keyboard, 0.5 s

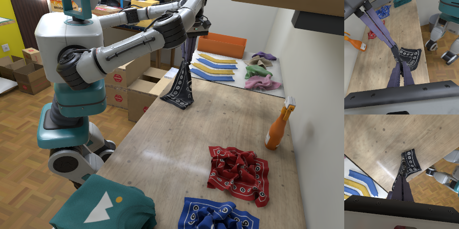R 110 385 1000, 0 99 16, -93 6 -36, 2. L 104 407 1093, 7 77 -64, -94 26 21, 10. Base. Camera 1466, 5 58 81, 100 -9 0

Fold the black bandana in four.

R> a12 r31 w4 i1 e12 l4 x1 L> a2 r46 w9 i5 e2 l3 x4
